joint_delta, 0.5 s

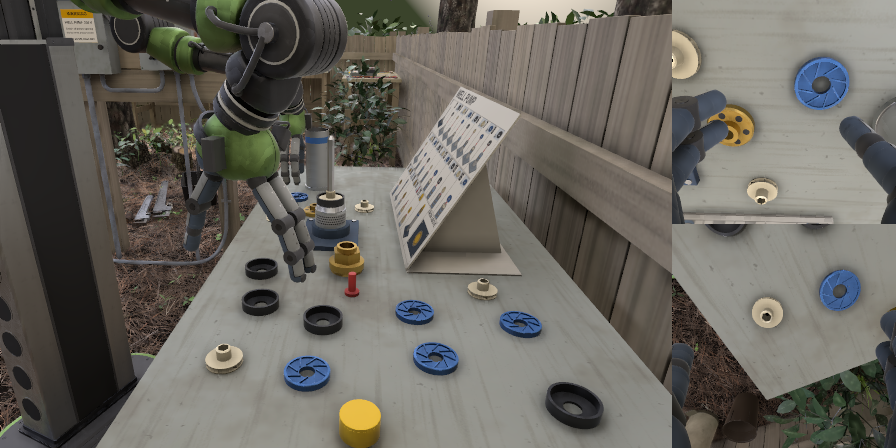R joints 0 39 37 0 -116 0, 600 -221 146, 0 0 -100, 100 0 0, 126, tips 0 -75 146, 12 74 147, -12 74 147. L joints 4 -12 94 -38 -91 -73, 367 307 77, 5 -1 -100, -29 96 -2, 79, tips 0 49 146, 12 -48 147, -12 -48 147. Torso joints 816. Base. Camera 887 -604 365, -39 84 -37, 91 42 1

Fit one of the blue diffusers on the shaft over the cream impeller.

L565519444499498523501t500500500i500500500m500500500
